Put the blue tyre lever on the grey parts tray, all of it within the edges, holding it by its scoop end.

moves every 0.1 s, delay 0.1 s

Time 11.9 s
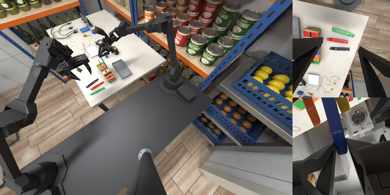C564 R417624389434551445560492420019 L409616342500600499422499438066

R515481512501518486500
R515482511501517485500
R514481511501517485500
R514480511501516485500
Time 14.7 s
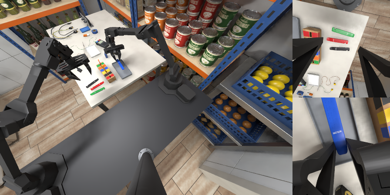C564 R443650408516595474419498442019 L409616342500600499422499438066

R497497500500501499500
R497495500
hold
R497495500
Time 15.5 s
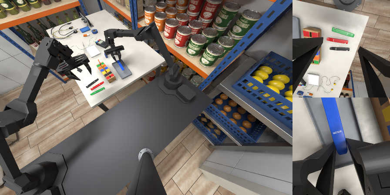C564 R443653408520594474418501442019 L409616342500600499422499438066

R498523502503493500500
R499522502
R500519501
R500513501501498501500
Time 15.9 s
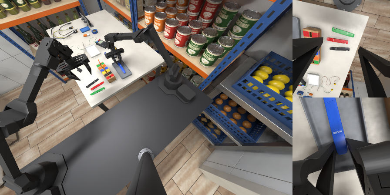C564 R443660409522595477422503437019 L409616342500600499422499438066

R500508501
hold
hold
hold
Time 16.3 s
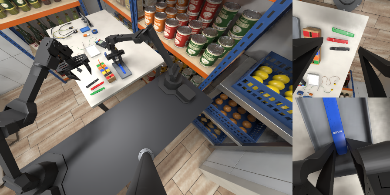C564 R443663409522595478423503436019 L409616342500600499422499438066

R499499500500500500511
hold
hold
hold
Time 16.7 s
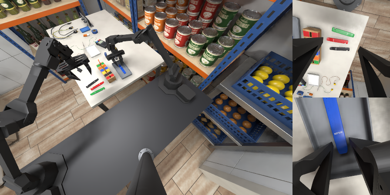C564 R443664409522595478423503436030 L409616342500600499422499438066

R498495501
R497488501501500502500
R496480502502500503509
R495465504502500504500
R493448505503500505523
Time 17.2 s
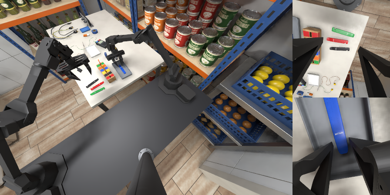C564 R443664409523595478423504436035 L409616342500600499422499438066

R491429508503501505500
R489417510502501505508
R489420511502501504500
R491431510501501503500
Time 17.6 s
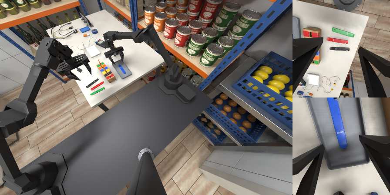C564 R442654410524594477423504436066 L409616342500600499422499438066

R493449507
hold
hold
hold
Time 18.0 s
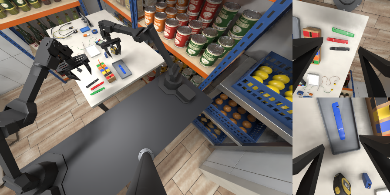C564 R440639412523595477423504437066 L409616342500600499422499438066

hold
hold
hold
hold
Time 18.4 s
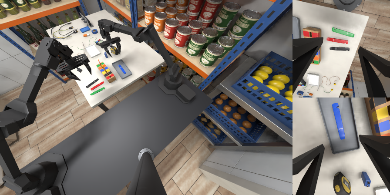C564 R440639412523595478423504437066 L409616342500600499422499438066

hold
hold
hold
hold
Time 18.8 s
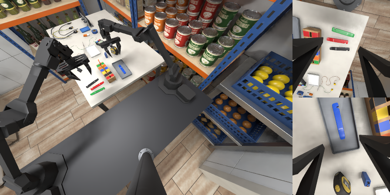C564 R440639412523595478423504437066 L409616342500600499422499438066

done
